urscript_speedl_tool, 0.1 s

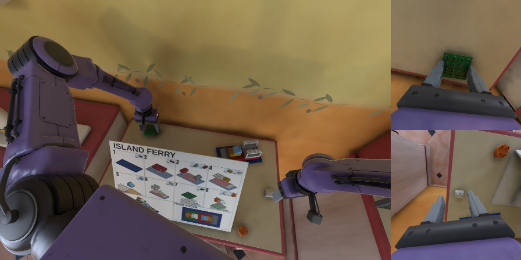R 302 625 163, 0 100 0, -99 0 -12, 55. L -213 712 501, 0 100 0, -99 0 10, 57. Base. Camera 738, 0 82 57, 100 0 0

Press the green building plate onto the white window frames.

speedl(in_tool([0.000, 0.000, 0.000, 0.00, 0.00, 0.00]), a=5) # right
rq_move(107) # right
speedl(in_tool([0.026, -0.174, -0.137, 0.01, 0.03, -0.09]), a=5) # left
rq_move(133) # left
set_base([0.000, 0.000, 0.00])
